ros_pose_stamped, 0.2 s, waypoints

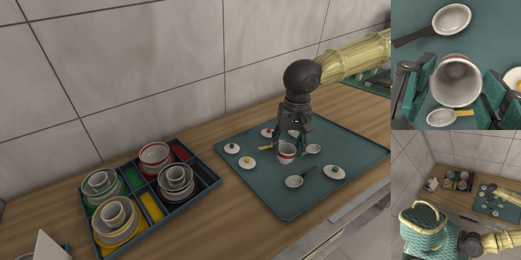R 538 -323 102, 0 0 -100, 77 64 0, 55. Base. Camera 299 162 559, 68 -43 -59, -60 -79 -11
pose: {position: {x: 0.5382, y: -0.3233, z: 0.1019}, orientation: {x: -0.427, y: -0.904, z: 0.000, w: 0.001}}
gripper: {position: 0.0547}
base: {forward: 0.0000, left: 0.0000, turn_left: 0.000}

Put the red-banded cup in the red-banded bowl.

pose: {position: {x: 0.5820, y: -0.2813, z: 0.1325}, orientation: {x: -0.426, y: -0.905, z: -0.001, w: 0.001}}
gripper: {position: 0.0451}
base: {forward: 0.0006, left: 0.0001, turn_left: 0.000}
